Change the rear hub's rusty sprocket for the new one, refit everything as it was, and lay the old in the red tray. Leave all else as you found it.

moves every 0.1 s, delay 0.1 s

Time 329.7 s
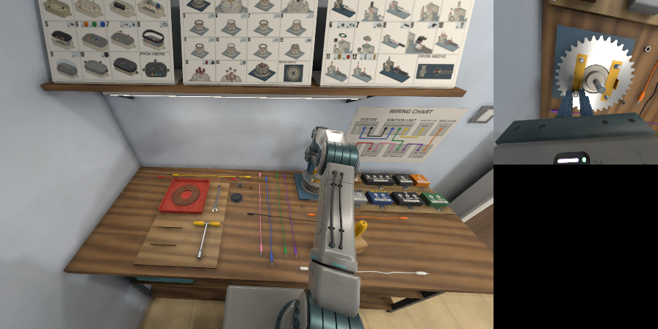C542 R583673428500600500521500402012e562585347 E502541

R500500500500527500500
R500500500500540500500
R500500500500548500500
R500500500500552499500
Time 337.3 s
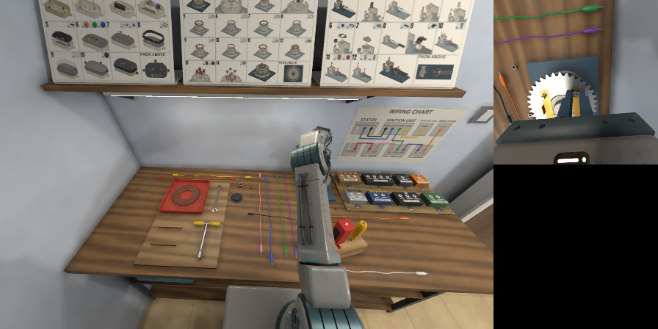C542 R583673428500600500515500599012e546591352 E502541

R500501500501549499500
R501501500501531500500
R501501500500511500500
hold
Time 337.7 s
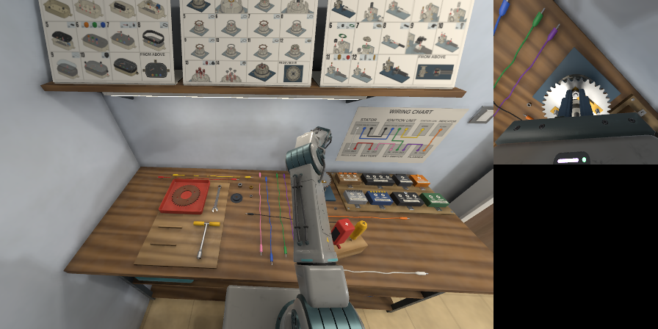C542 R583673428500600500572500569012e543592353 E502541

hold
R500501500500498500510
R500501500500494500506
R500500501500484500500e499501500
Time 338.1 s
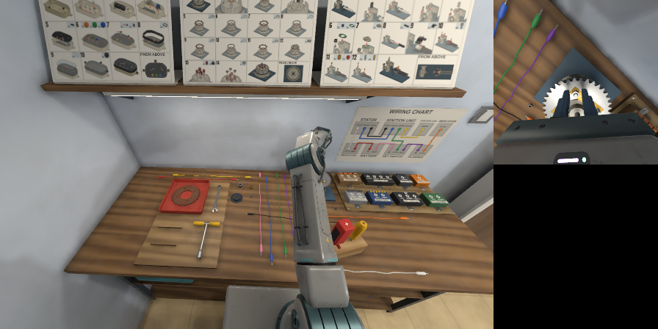C542 R583674428500600500572500570022e543592353 E502541

R500499500500473500500
R500500500500460500500
R501500500500452500500
R501499500500448500500
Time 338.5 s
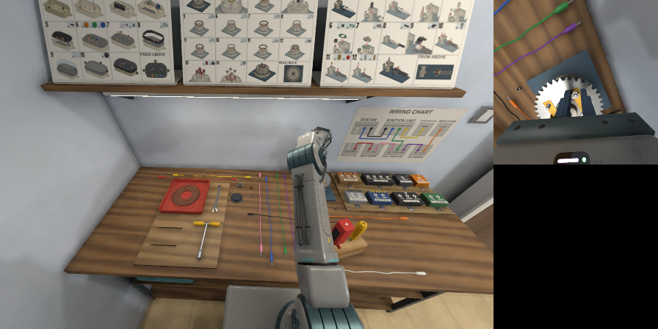C542 R583674428500600500541500591018e544592353 E502541

R500499500500447500500
R499500500499447500500
R500500500499448500500
R500499500500448500500
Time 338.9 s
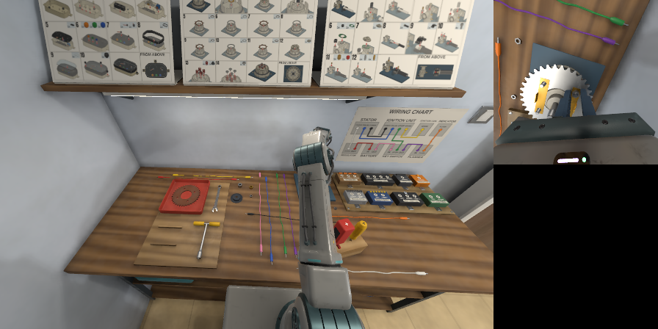C542 R583674428500600500457500590018e548590351 E502541

R500499499500448501500e506497498
R499500499500447500500
R500501500500447500500
R501500500500447500500
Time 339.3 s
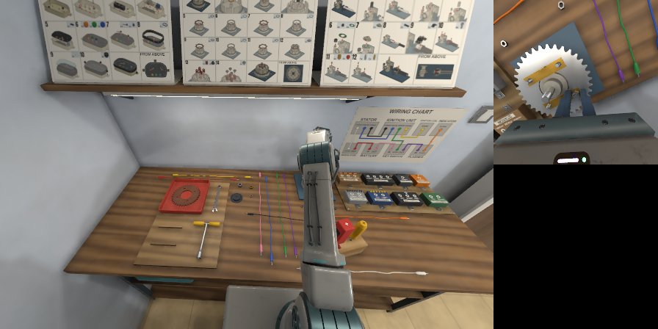C542 R583673428500600500406500534018e550588350 E502541

R500499500499448500500
R500500500499448500500
R499500500500447500500
R501500500500447500500
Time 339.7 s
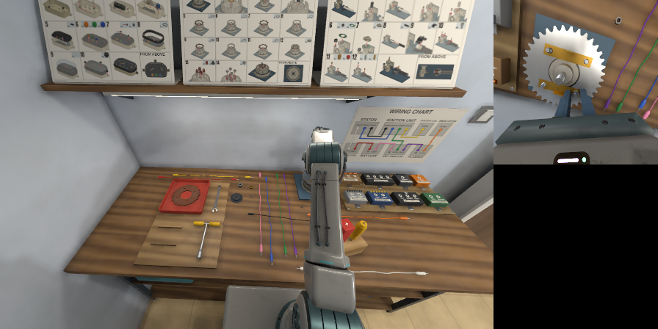C542 R583673428500600500409500458018e555587349 E502541

R500500500500448500500
R500500500500448500500
R500499500500449500500
R500499499499455500500
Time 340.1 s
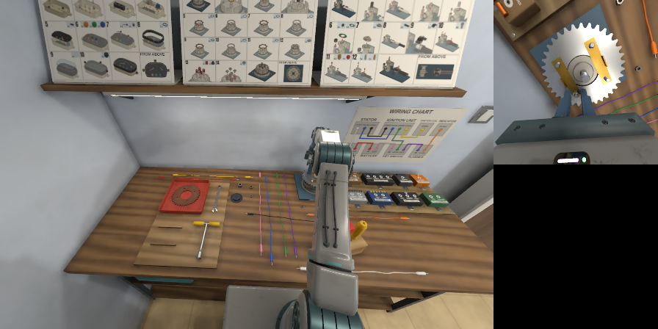C542 R583673428500600500465501407018e559585348 E502541

R500500500499463500500
R499501500500471501500
R500500500500478501482
R501499500500489500500
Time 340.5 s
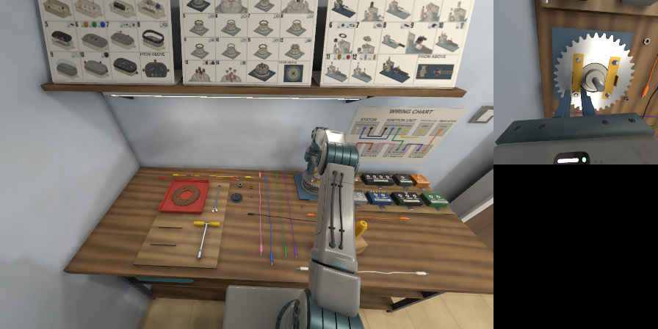C542 R583673428500600500515500401015e563586347 E502541

R500500500500501500500
R500500500501515500500e494498501
R500500500501528500500
R500500500500540499500
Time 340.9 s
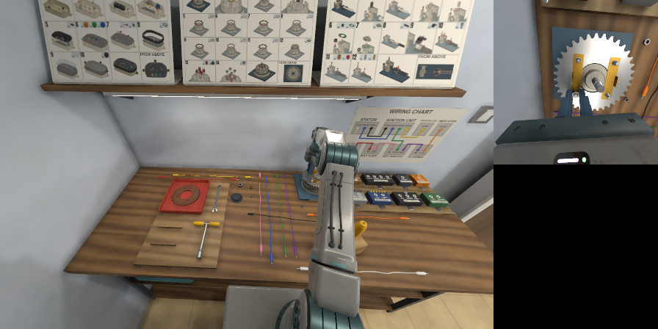C542 R583673428500600500507500400012e562586347 E502541

R500500500500548499500
R500500500500552500500
R500500500500553500500
R500500500500553500500
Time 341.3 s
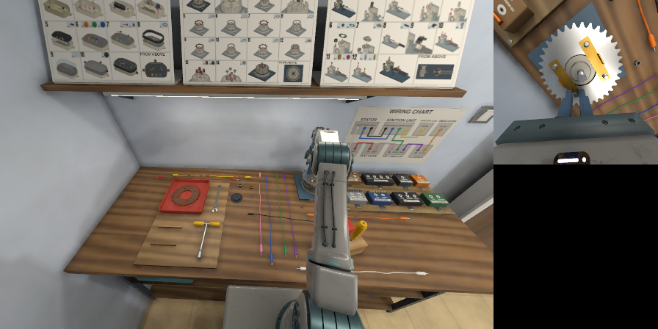C542 R583673428500600500440500420012e559586348 E502541

R500500500500553500500
R500500500500552499500
R500500500500552499500
R500500500500553500500
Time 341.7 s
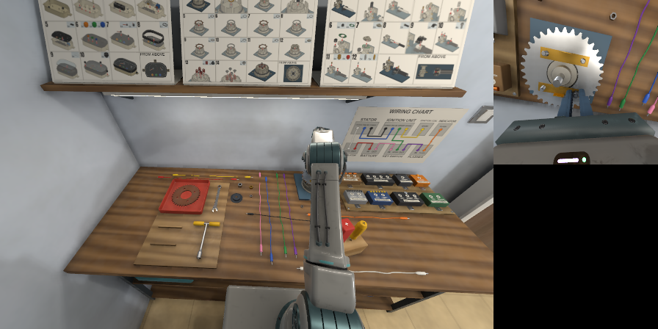C542 R583673428500600500403500476012e555587349 E502541

R500500500500553500500
R500500500500553499500e488504503
R500500500500553499500
R501500500500553499500
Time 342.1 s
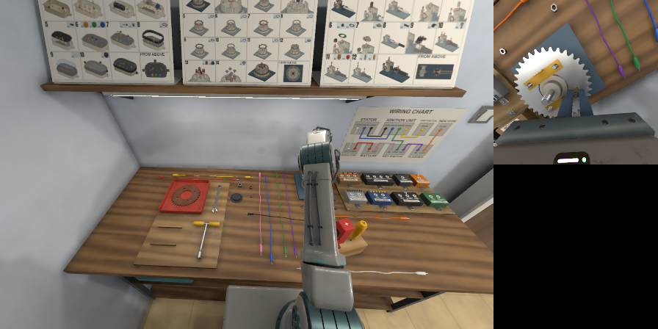C542 R583674428500600500420500560012e551588350 E502541

R501500500500553500500
R501500500500553500500
R500500500500553499500
R500500500500553499500e489506503
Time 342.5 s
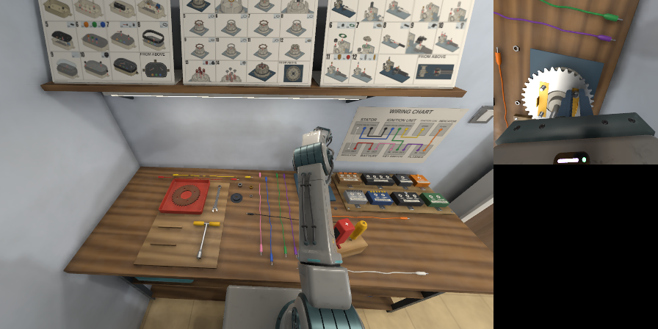C542 R583674428499600500486500599012e548590352 E502541

R500500500500552499500
R500500500500552499500
R500500500500549499500
R501500500501532500500
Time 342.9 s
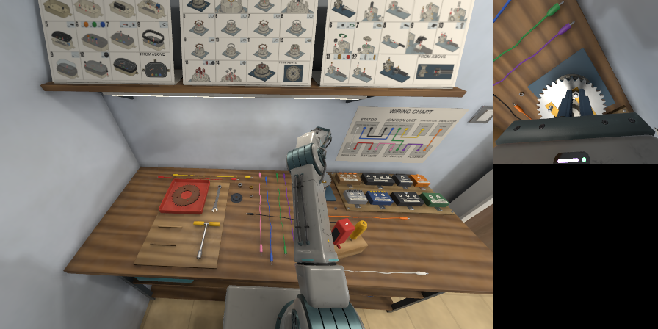C542 R583674428500600500559500581012e544592353 E502541

hold
hold
hold
R500500500500498500510
R500500500500494500506
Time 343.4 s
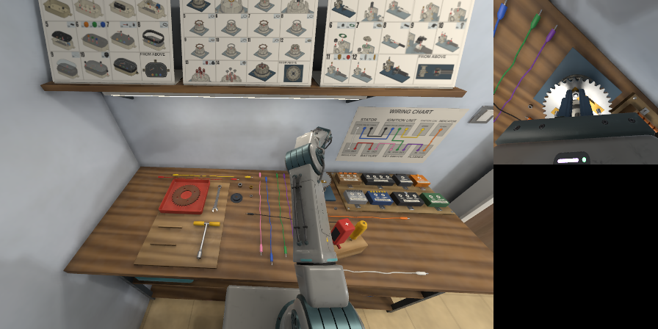C542 R583674428500600500573500568012e543593353 E502541

R500500500500484500500
R500500500500473500500
R500500500500461500500
R501499500500452500500
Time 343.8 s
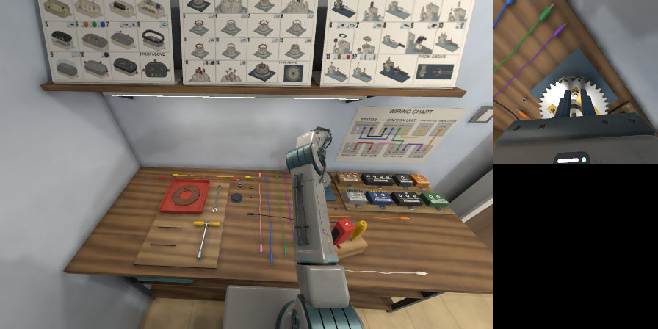C542 R583674428500600500556500583018e544592353 E502541

R500499500500448500500e505497499
R500500500500447500500
R499501500499447500500
R501500500499448500500
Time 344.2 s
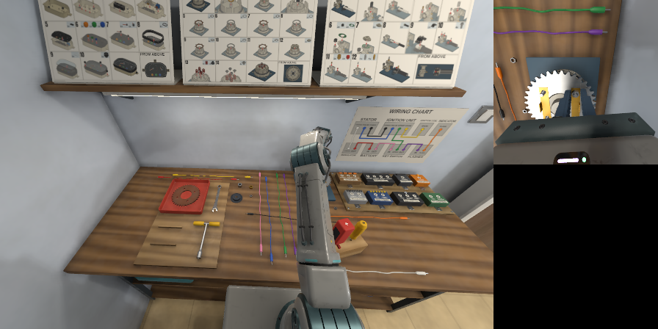C542 R583673428500600500495500600018e546590352 E502541

R500499500500448500500
R500499500500447500500
R499499500500447500500
R500500500500448500500
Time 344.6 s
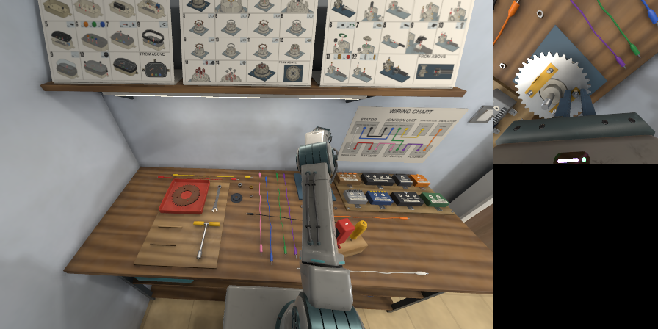C542 R583673428500600500420500560018e550588351 E502541

R500500499500448500500
R500500499499447500500
R500500500499447500500e507499498
R500500500500447501500
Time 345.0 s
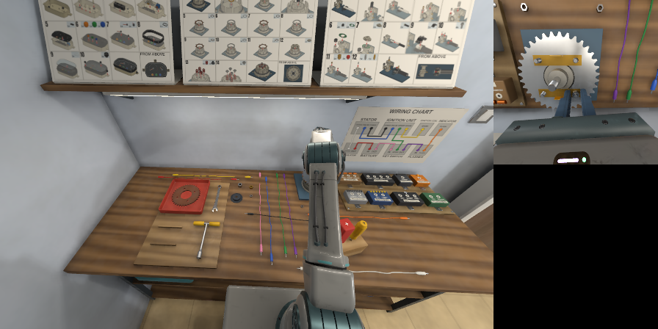C542 R583673428500600500401500486018e554586349 E502541

R500500500500448501500
R500500500500448500500
R500500500500447500500
R499500500500448500500
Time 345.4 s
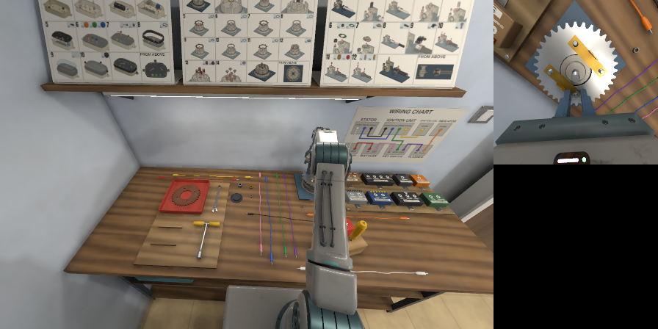C542 R583674428500600500432500427018e558586348 E502541

R500500499500455500500
R500500500500463500500
R500499500500471500500
R500499500500478500482
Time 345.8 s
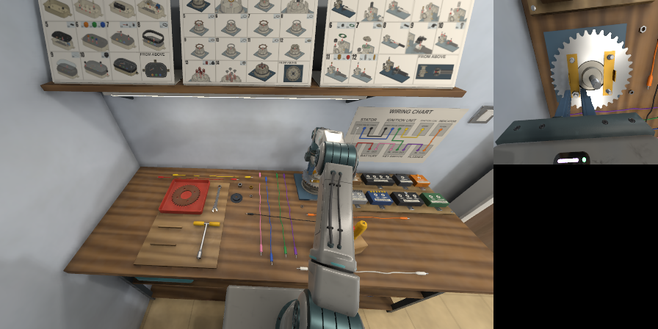C542 R583674428500600500502500400018e562585347 E502541

hold
R500500500500502500500
R500500500500516500500
R500500500500527500500
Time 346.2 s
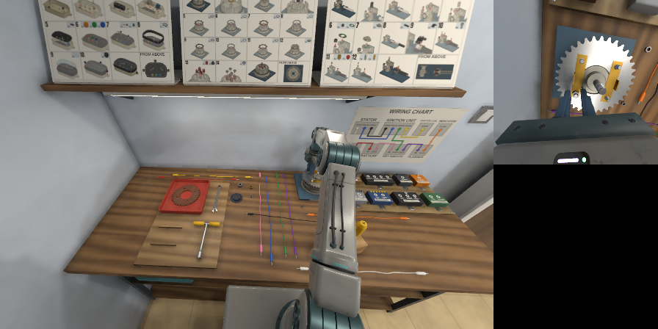C542 R583673428500600500519500402018e563585347 E502541

R500500500500539500500e489501504
R500500500500548500500
R500500500500552500500
R500500500500553500500
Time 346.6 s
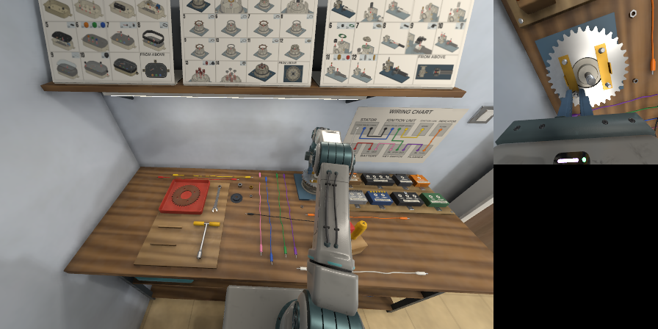C542 R583674428500600500466500406012e559586348 E502541

R500500500500553499500
R500501500500553499500
R500501500500553500500
R500501500500553500500
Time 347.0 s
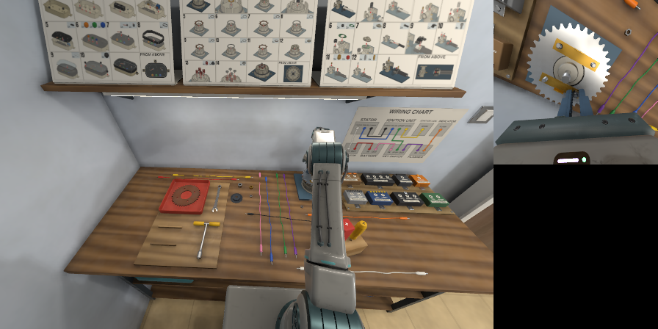C542 R583674428500600500409500458012e555586349 E502541

R500501500500553499500
R500501500500553499500
R500501501500553500500
R501500501501552500500
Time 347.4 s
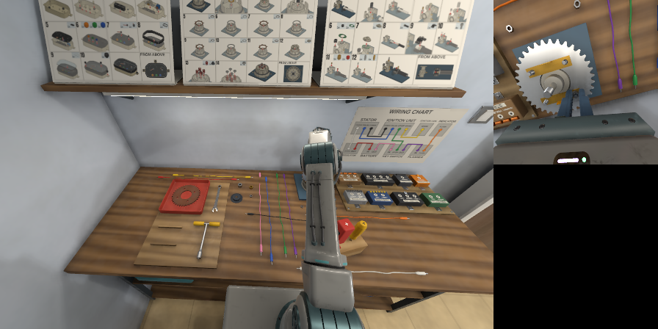C542 R583674428500600500403500525012e552588350 E502541

R501501500501552499500e487504503
R501501500500553499500
R501501500500553500500
R501501500500553500500
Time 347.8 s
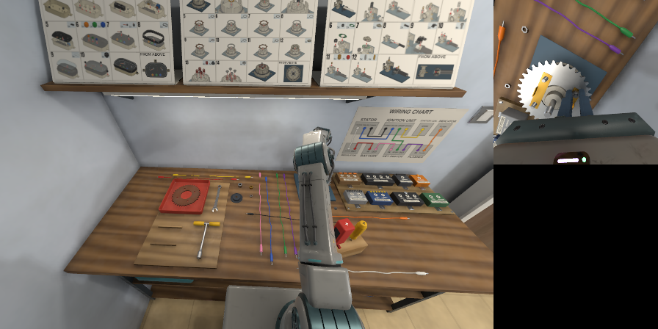C542 R583674428500600500457500590012e548590352 E502541

R501501500500553499500
R501501500500553499500
R501501500500553499500
R501501500500549499500
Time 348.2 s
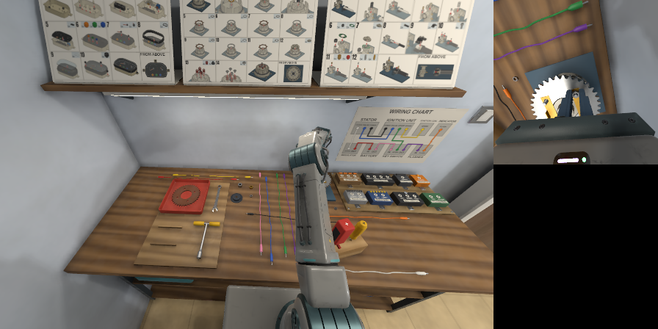C542 R583674428500600500534500594012e545592352 E502541

R501500500500531500500
R501500500500512500500
hold
hold
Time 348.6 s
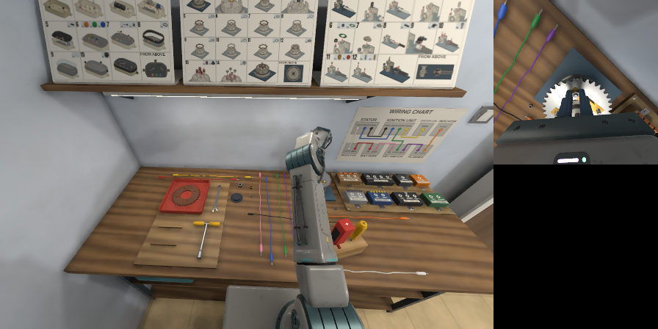C542 R583674428500600500573501568012e543593353 E502541

R501500500500497499510
R501500500500493499506
R500500500500484500500
R499500500500473501500
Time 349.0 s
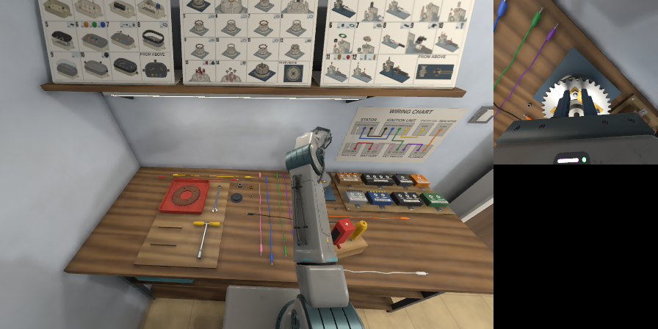C542 R584674428500600500570500571018e543593353 E502541

R500500500500461500500e503498500
R500500500500452500500
R499500500500448500500
R500499500500447500500
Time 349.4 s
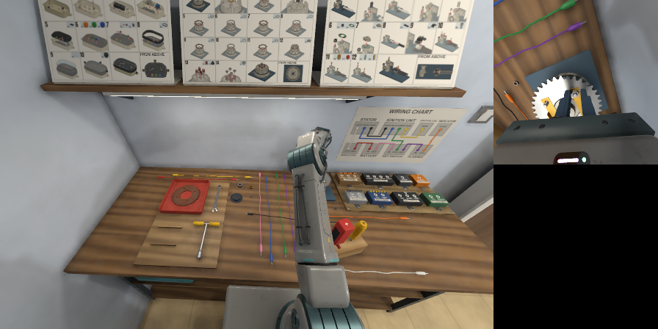C542 R583674428500600500523500597018e545592352 E502541

R500500500500447501500
R500500500499448501500
R500500500500448500500
R500499500500448500500
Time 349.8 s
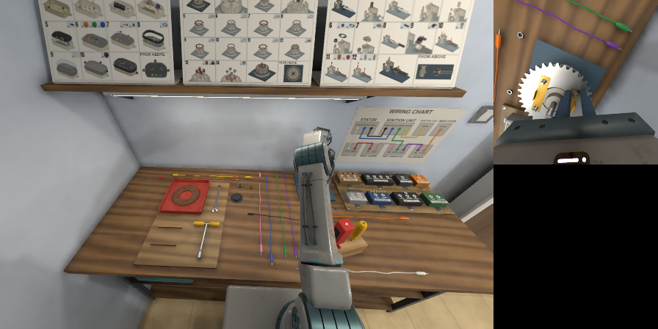C542 R583674428500600500448500586018e549589351 E502541

R500499500500447500500e506497498
R501500500500447500500
R500501499500447500500
R499500499499448500500
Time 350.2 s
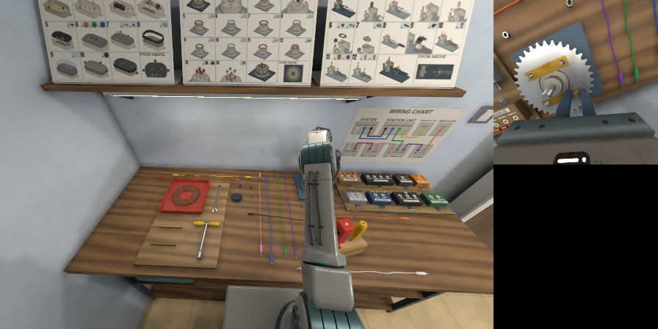C542 R583674428500600500406500534018e552588350 E502541

R500499500499448500500
R500500501500447500500
R500500500500447500500
R500500499500448500500
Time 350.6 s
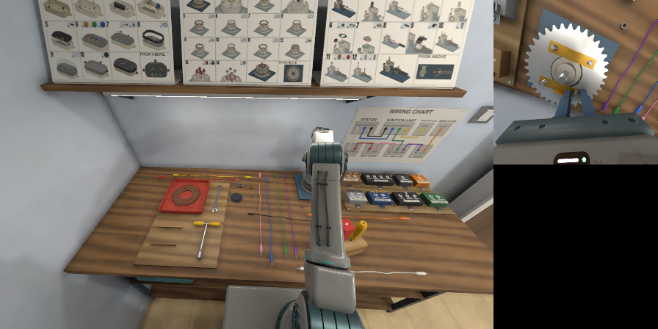C542 R583674428500600500414500449018e556586349 E502541

R500500500500448500500
R500500500499449500500
R500500500499455500500e505501499
R500500500500463501500
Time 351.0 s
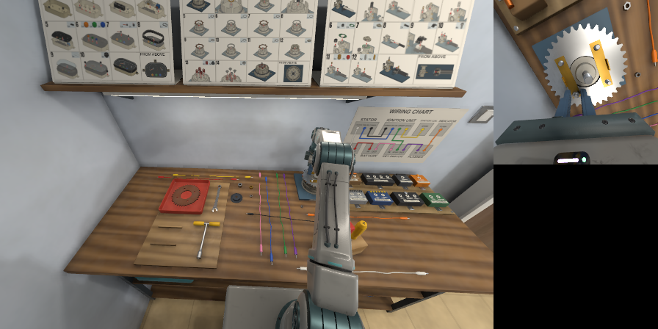C542 R583674428500600500474500404018e560586348 E502541

R500500500500471501500
R500499500500478500482
hold
R500500500500501500500
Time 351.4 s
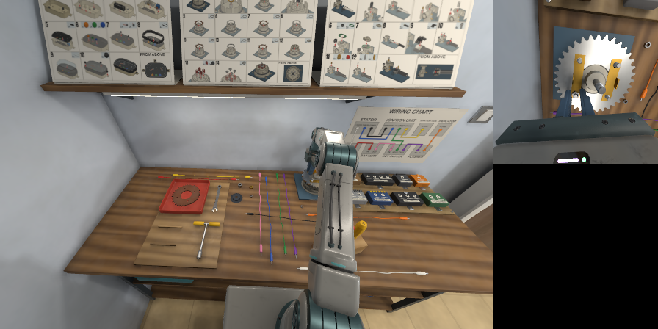C542 R583674428500600500519500402012e562586347 E502541

R500500500501515500500
R500500500501527500500
R500500500500540500500
R500500500500548500500
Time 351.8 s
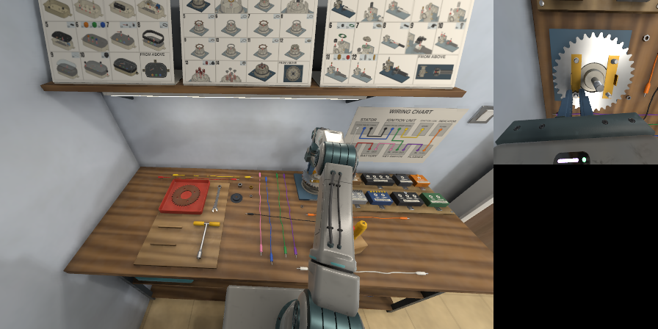C542 R583674428500600500501500400012e561586347 E502541

R500500500500552500500
R500500500500553500500
R500500500500553500500
R500500501500553500500
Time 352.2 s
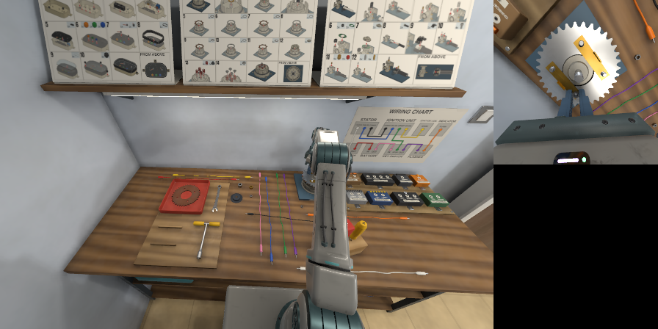C542 R583674428500600500433500426012e558586348 E502541

R500500501500553499500
R500500501500553499500e487504504
R500500501500553499500
R500500501501553500500
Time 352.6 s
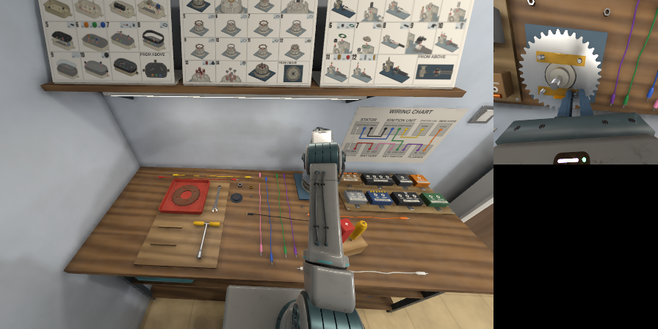C542 R583674428500600500401500486012e553587350 E502541

R500500501501553500500
R501500501501552499500
R501500501500552499500
R501500501500553500500
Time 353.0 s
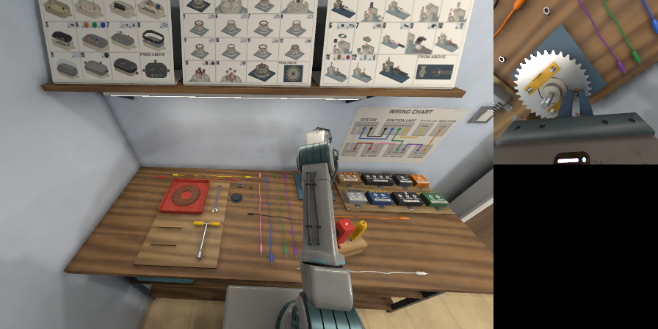C542 R583674428500600500426500567012e550589351 E502541

R501500501500553500500
R501500501500553499500
R501500500500553499500e489506503
R501500500501553499500
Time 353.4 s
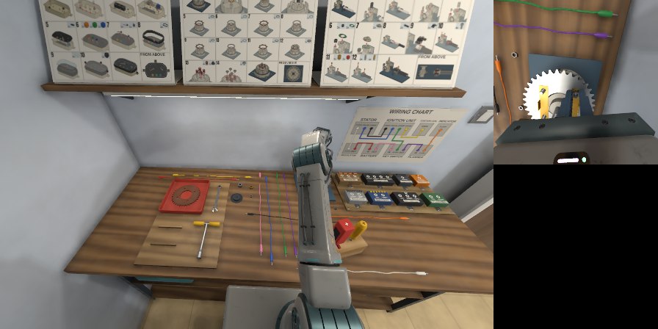C542 R583674428499600500485500599012e547591352 E502541

R501500500501553499500
R501500500500550499500
R501500500500532500500
hold
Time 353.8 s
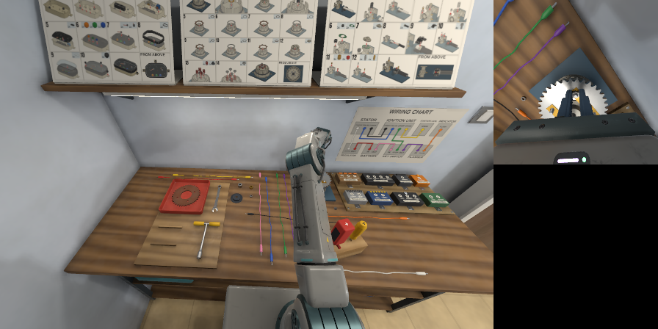C542 R583674428500600500558500581012e543593353 E502541

R500500501500503500500
hold
hold
R500500501501500500510
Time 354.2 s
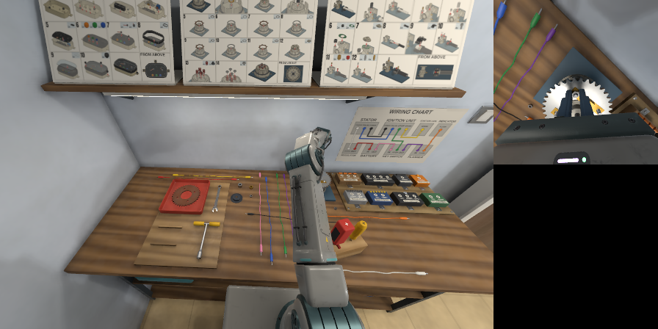C542 R583674428500600499573501569013e543594353 E502541

R500500501501500500506
R500499500
R500493500
R500485499
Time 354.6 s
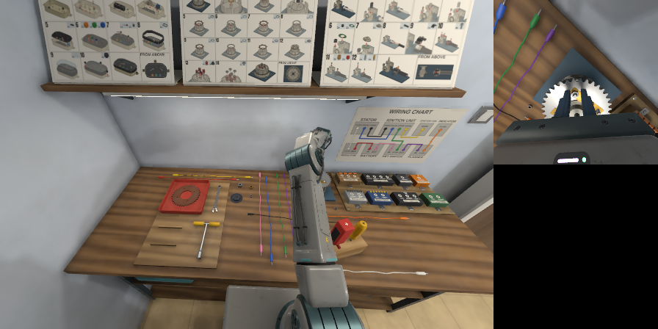C542 R583674428500600500573500569019e543593353 E502541

R501475497500498500500
R503468494500494500507
R507467489500488500500
R511472482499482500500
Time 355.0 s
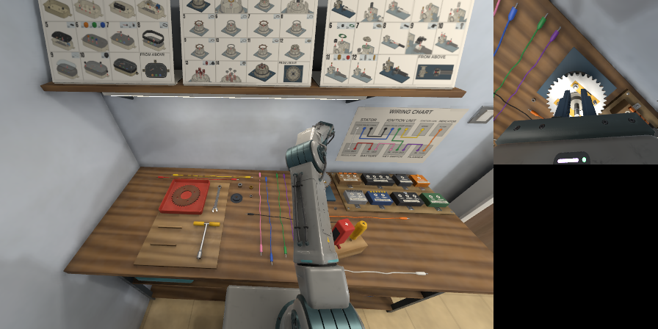C542 R584664427500600501570500571024e543588351 E502541

R516482474499475500500
R519492468500470500500e501473486
R523504462500466500500
R524513460500463500500
